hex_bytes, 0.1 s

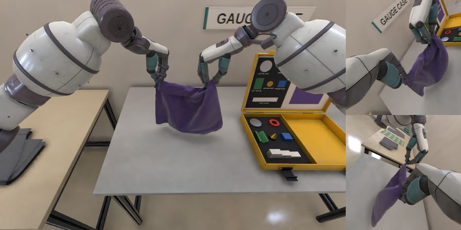R 137 309 489, -3 100 1, -97 -3 24, 0, tips 21 44 154, 31 60 154, 10 59 154. L -56 301 506, 2 100 4, -60 4 -80, 0, tips 21 -52 151, 27 -69 154, 5 -65 153. Base. Head 0 45. Camera 593, 0 70 71, 100 0 0

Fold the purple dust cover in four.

8A780471D7FE8027E6FFF8008008008008008008008008008438C37297FC7F77EFFFF800800800800800800800800800800800800800800
